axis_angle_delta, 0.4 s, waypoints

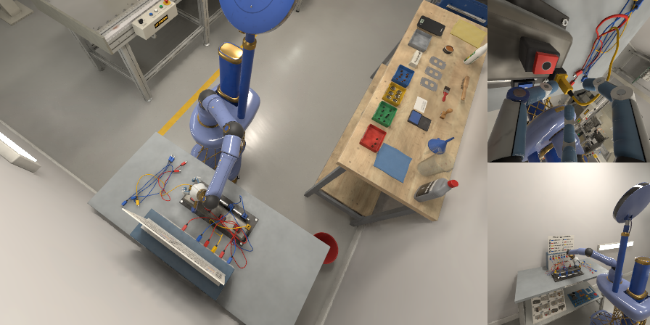R 484 191 126, -13 -64 -75, -11 -75 66, 47, tips 0 -27 147, 30 16 146, -28 17 146. Base. Camera 665 532 1315, -35 -15 -92, -54 84 7

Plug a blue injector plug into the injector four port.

position: 0.2 0.9 2.1; rotation: -0.61 0.78 0.15 0.8; gripper: 4.0; thumb: 0.0 0.0 0.0; index: -0.5 -0.2 0.0; middle: 0.4 -0.4 0.0
base: 0.0 0.0 0.0
